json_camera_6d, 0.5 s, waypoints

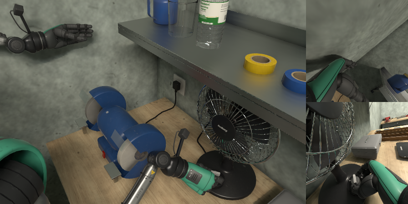R 203 242 776, 56 22 80, 69 42 -60, 14, tips 16 28 124, 16 68 125, 6 45 63, -10 42 56, -22 42 51. L -235 -240 813, 100 5 6, 2 57 -82, 96, tips 15 12 123, 21 -106 124, 4 -106 125, -13 -107 122, -28 -104 102. Camera 697, 0 -82 -58
{"right": {"position": [0.203, 0.242, 0.776], "rotation": [0.468, -0.880, -0.082, 0.685, 0.420, -0.595], "gripper": 0.014, "thumb": [0.016, 0.028, 0.124], "index": [0.016, 0.068, 0.125], "middle": [0.006, 0.045, 0.063], "ring": [-0.010, 0.042, 0.056], "little": [-0.022, 0.042, 0.051]}, "left": {"position": [-0.235, -0.240, 0.813], "rotation": [0.074, -0.821, -0.566, 0.016, 0.568, -0.823], "gripper": 0.096, "thumb": [0.015, 0.012, 0.123], "index": [0.021, -0.106, 0.124], "middle": [0.004, -0.106, 0.125], "ring": [-0.013, -0.107, 0.122], "little": [-0.028, -0.104, 0.102]}}

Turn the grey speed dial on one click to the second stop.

{"right": {"position": [0.204, 0.241, 0.775], "rotation": [0.465, -0.882, -0.075, 0.691, 0.415, -0.592], "gripper": 0.019, "thumb": [0.015, 0.024, 0.125], "index": [0.016, 0.072, 0.126], "middle": [0.006, 0.045, 0.063], "ring": [-0.010, 0.041, 0.056], "little": [-0.021, 0.041, 0.052]}, "left": {"position": [-0.236, -0.240, 0.813], "rotation": [0.074, -0.822, -0.565, 0.016, 0.568, -0.823], "gripper": 0.096, "thumb": [0.015, 0.012, 0.123], "index": [0.021, -0.106, 0.124], "middle": [0.004, -0.106, 0.125], "ring": [-0.013, -0.107, 0.122], "little": [-0.028, -0.104, 0.102]}}
